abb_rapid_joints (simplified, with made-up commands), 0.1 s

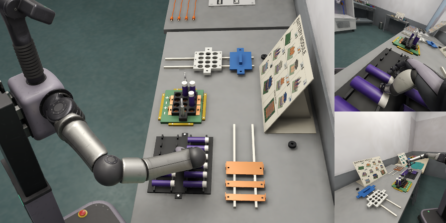R joints 106 95 55 91 -44 -74 -58, 334 -348 20, -39 32 -87, 64 77 0, 18, tips 13 18 104, 13 61 105, 5 37 62, -8 34 55. Torso joints 759. Base. Camera -195 -1310 1263, 36 65 -67, 82 -56 -9
MoveAbsJ [105.8,94.7,54.8,90.9,-43.5,-74.4,-58.3], v10, fine, tool0;
g_MoveTo 18.4;
Set_thumb [12.8,17.8,104.3];
Set_index [13.2,61.0,104.8];
Set_middle [5.4,36.5,62.3];
Set_ring [-8.3,33.9,55.0];
Set_torso [759.3];
Set_base [0.0,0.0,0.0];

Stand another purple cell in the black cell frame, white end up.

MoveAbsJ [105.8,94.8,54.8,91.0,-43.6,-74.4,-58.2], v10, fine, tool0;
g_MoveTo 14.2;
Set_thumb [12.8,22.8,104.3];
Set_index [13.2,58.0,104.8];
Set_middle [5.4,36.5,62.4];
Set_base [0.0,-0.2,0.0];
